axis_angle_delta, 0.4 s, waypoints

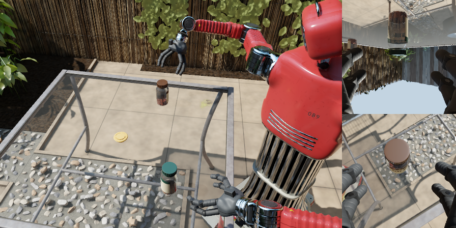R 206 -657 883, 56 14 -81, 24 -97 0, 103, tips 18 -60 146, 18 60 146, -18 60 147, -18 -60 147. L 553 -17 858, 13 -89 -45, 99 14 1, 103, tips 19 60 146, 18 -60 146, -18 -60 146, -18 60 146. Camera 978 339 1674, -46 -59 -66, -79 61 1

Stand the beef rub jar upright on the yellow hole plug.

right position: 0.4 0.1 -0.8; rotation: -0.86 0.27 0.43 0.5; gripper: 10.4; thumb: 0.0 0.0 0.0; index: 0.0 0.0 0.0; middle: 0.0 0.1 0.0; ring: 0.0 0.0 0.0
left position: 0.0 0.0 -0.1; rotation: -0.49 0.84 -0.23 0.1; gripper: 10.4; thumb: 0.0 0.1 0.0; index: 0.0 -0.1 0.0; middle: 0.0 0.0 0.0; ring: 0.0 0.0 0.0
